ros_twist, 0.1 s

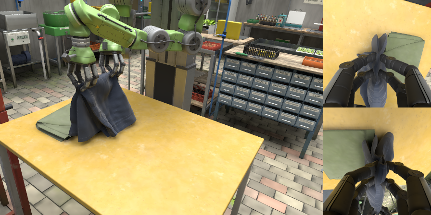R 327 -37 222, 25 26 -93, -24 95 20, 3, tips 19 1 145, 18 20 145, -18 9 148, -18 -8 147. L 514 4 233, 3 1 -100, 19 -98 0, 3, tips 18 11 145, 18 -8 146, -18 -11 144, -18 8 145. Base. Camera 1065 691 593, -76 -47 -45, -56 83 7

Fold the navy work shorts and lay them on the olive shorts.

right_twist: {linear: {x: 0.000, y: 0.000, z: 0.000}, angular: {x: 0.00, y: 0.00, z: 0.00}}
right_gripper: {position: 0.000}
right_thumb: {thumb_x: 0.000, thumb_y: 0.000, thumb_z: 0.000}
right_index: {index_x: 0.000, index_y: 0.000, index_z: 0.000}
right_middle: {middle_x: 0.000, middle_y: 0.000, middle_z: 0.000}
right_ring: {ring_x: 0.000, ring_y: 0.000, ring_z: 0.000}
left_twist: {linear: {x: 0.000, y: 0.000, z: 0.000}, angular: {x: 0.00, y: 0.00, z: 0.00}}
left_gripper: {position: 0.000}
left_thumb: {thumb_x: 0.000, thumb_y: 0.000, thumb_z: 0.000}
left_index: {index_x: 0.000, index_y: 0.000, index_z: 0.000}
left_middle: {middle_x: 0.000, middle_y: 0.000, middle_z: 0.000}
left_ring: {ring_x: 0.000, ring_y: 0.000, ring_z: 0.000}
cmd_vel: {linear: {x: 0.000, y: 0.003}, angular: {z: 0.00}}
